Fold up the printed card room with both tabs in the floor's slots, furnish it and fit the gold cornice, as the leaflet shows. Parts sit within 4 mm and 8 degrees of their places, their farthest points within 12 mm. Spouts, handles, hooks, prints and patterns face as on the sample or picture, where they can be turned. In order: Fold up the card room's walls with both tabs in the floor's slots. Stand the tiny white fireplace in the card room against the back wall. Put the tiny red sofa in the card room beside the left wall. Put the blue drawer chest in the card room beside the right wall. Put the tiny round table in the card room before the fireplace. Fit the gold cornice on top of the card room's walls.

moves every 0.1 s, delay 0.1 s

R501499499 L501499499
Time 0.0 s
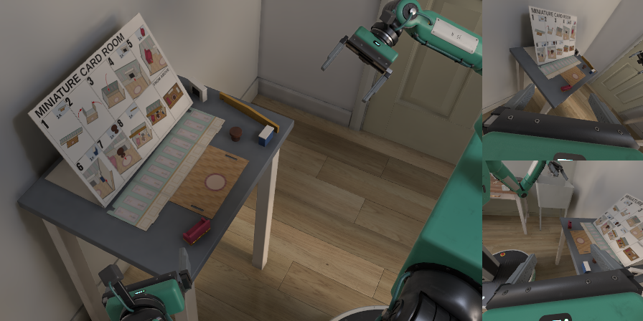C551 R562718481437545436422469555110e681730503 L463713361492548587595478521110e511758273

B502495503
B508484512
B515470523
B520459531
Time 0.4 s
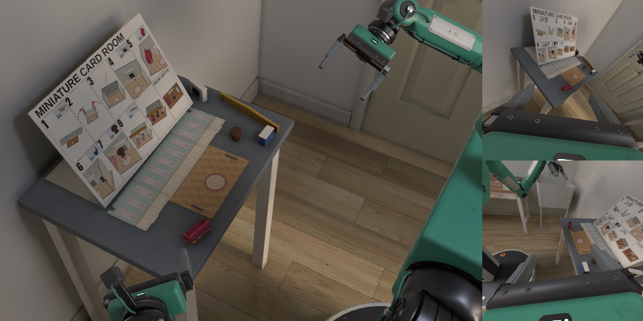C551 R560717483439546435421469553110e679730506 L463713361490548587595478523110e512758274

B522454533
B522457531
B517466525
B510481515
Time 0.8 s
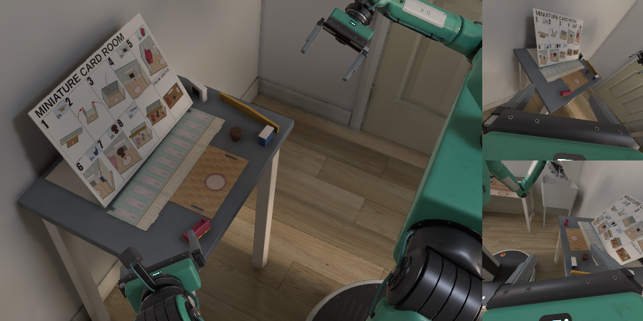C551 R551718499445545430416469546110e668730531 L466712369482548586592478532110e523758284

hold
hold
hold
hold
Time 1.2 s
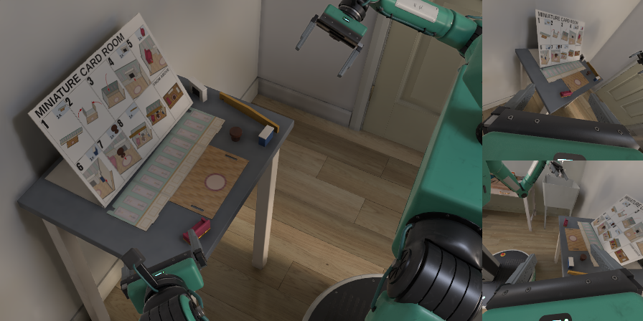C551 R549717499446545429416469544110e664730538 L466713368480548586592478533110e526758287

hold
hold
R501499499
hold
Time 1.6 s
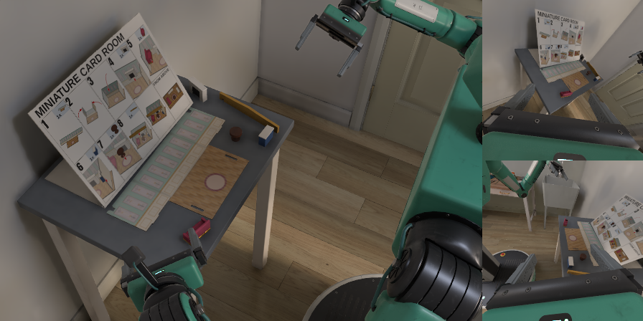C551 R549718501446545429416469544110e664730538 L466712369480548585592478533110e525758287

hold
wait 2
R501503499e499504500 L501503499e499504500
R501510499e499511500 L501510499e499511500
R501518499e499519500 L501519500e500519501
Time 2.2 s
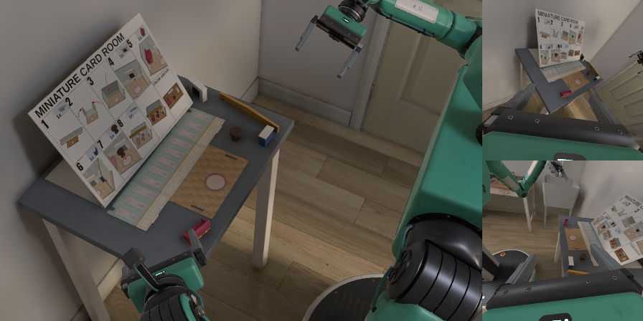C551 R549720500446545429416469544110e664732538 L467715369480548585592478533110e525760287

R501524500e500523499 L501524500e502523501
R501526500e500524499 L501525499e503524500
R501524499e500523499 L501523499e502523500
R501520499e499521500 L501521499e500521500
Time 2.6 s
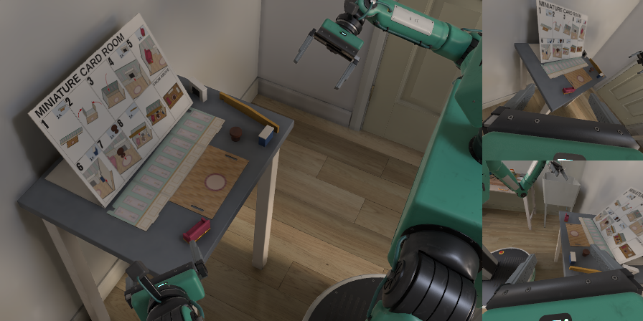C551 R549729501446545429416469544110e664740537 L467724369480548585592478533110e526767287

R501519499e499520501 L500520499e499520500
R501519500e499520501 L500519499e498520500
R501520499e499521500 L501520500e499521501
R501519499e499521501 L501519500e499520501
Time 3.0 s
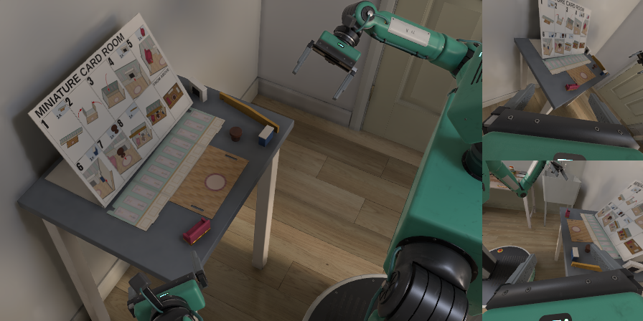C551 R549738501446545429416469544110e664749537 L466733369480548585592478533110e527776287

R501515499e498518502 L501514499e496517500
R501507500e498511503 L501507499e494510500
hold
hold
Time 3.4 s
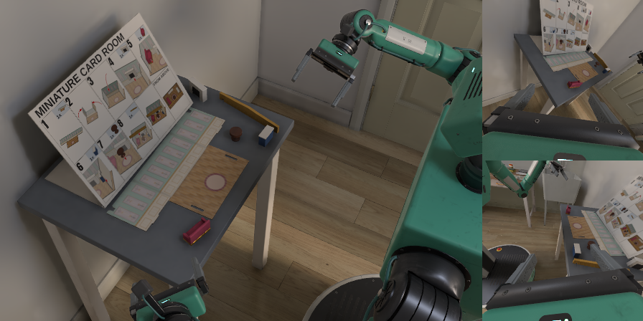C551 R549743501446545429416469544110e664756538 L466738369480548585592478534110e525784287

hold
hold
R491503500500504497500 L497503506498498499500
R480505501499510494495 L494506514496496498495
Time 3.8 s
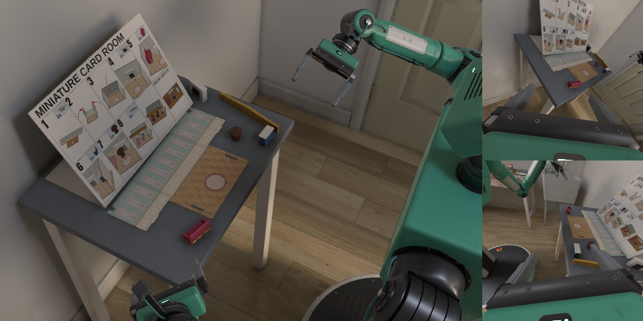C551 R548744500445546430416471546110e663755538 L466739370480549585591478535110e525783287

R469508502499516490500 L490509522494494496500
R461511502499520487496 L488512528492493495493
R457512503498523485500e463498511 L486514532490492495500e473487516
R458512504498524485497e457506508 L485515534489491494496e471488523
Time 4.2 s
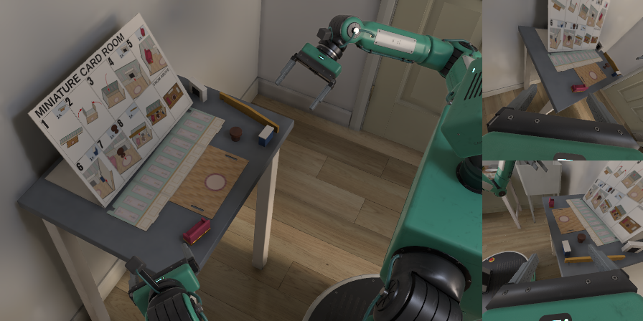C551 R532748501438555445428486567101e653751543 L461744381476560576586476546102e516778291

R459512504499525485500e452509505 L485514535489490494500e470488529
R460512504499525485497 L485514535489490494497e471489534
R461511503498525485500 L485515536489490494500e472490539
R462511503498524485497 L485515536489490494496e474491542
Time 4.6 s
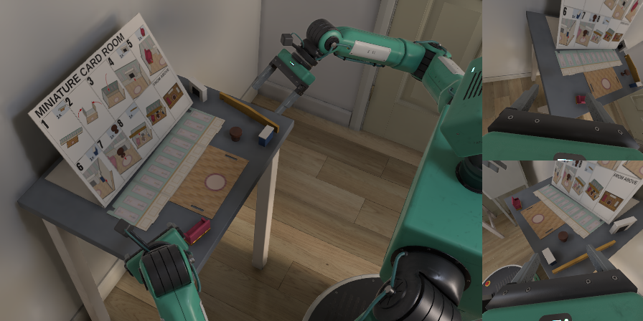C551 R517753503435567464450499587095e638754544 L454750394473572563577477559095e506775300

R463511504499524485500 L486515535489490494500e477490544
R463511504499524485496 L486514535489490494497e479489546
R463511503499524485500 L486514536489490494500e481486545
R463511502499524485497 L487514536489490494496e480478538
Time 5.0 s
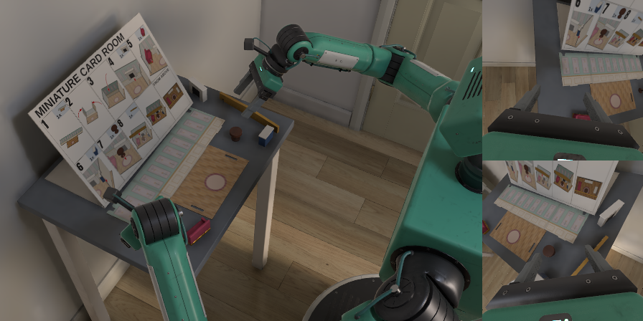C551 R499759504445582486489509599088e607756540 L447758411473586544564482575088e494769323

R463511502499524485500 L487514535489490494500e480473535
R463511502498524485496 L487513533489491494500e482472535
R462511502498524485500 L488513532490492494500e485473536
R464511501499522486500 L489511529491492495496e488474533
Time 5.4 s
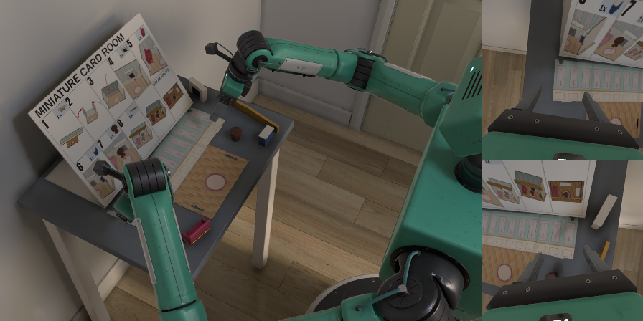C551 R485764505460591499521510597081e589754534 L441763424476593528553489584084e488760333

R471508500500518489500 L492508523493494496500e492480528
R480505500500512492500 L494505516496496498500
R491502500499506496500 L498502508498498499500
R498500499
